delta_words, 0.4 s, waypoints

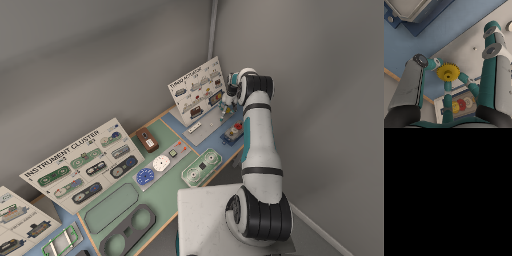R 238 866 742, 0 100 0, -69 0 72, 46, tips 0 -30 147, 99 -32 140, 18 26 146, -19 25 146, -98 -32 141. Camera 1763, 0 83 56, 100 0 0

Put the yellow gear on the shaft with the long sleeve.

R right 17 up 68 near 23 tipaway 0 close 15t500509496i492502504m496493497r504494498l504502502
